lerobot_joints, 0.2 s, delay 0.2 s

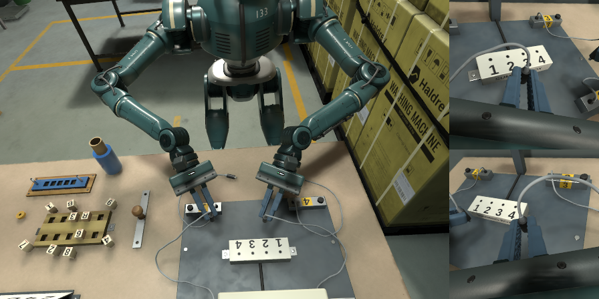R joints 75 41 -84 91 -138 34 44, 656 -120 903, 77 39 -51, 45 -89 0, 11. L joints 72 27 -84 84 -147 37 51, 657 20 883, 75 -43 -50, -48 -87 3, 11. Torso joints 323. Base. Camera 956 -38 1493, -65 -5 -76, 2 100 -9
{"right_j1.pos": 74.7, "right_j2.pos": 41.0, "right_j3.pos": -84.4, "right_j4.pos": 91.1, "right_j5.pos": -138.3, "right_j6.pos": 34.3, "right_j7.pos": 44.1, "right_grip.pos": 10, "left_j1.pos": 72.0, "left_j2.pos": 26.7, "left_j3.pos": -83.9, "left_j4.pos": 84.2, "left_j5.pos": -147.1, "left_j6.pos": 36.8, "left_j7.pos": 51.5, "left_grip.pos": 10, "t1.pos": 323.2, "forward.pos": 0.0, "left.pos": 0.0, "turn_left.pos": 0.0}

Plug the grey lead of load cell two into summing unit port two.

{"right_j1.pos": 74.8, "right_j2.pos": 41.0, "right_j3.pos": -84.4, "right_j4.pos": 91.1, "right_j5.pos": -138.3, "right_j6.pos": 34.3, "right_j7.pos": 44.1, "right_grip.pos": 0, "left_j1.pos": 72.7, "left_j2.pos": 24.1, "left_j3.pos": -84.9, "left_j4.pos": 77.3, "left_j5.pos": -146.8, "left_j6.pos": 31.6, "left_j7.pos": 50.5, "left_grip.pos": 0, "t1.pos": 323.3, "forward.pos": 0.0, "left.pos": -0.2, "turn_left.pos": 0.0}
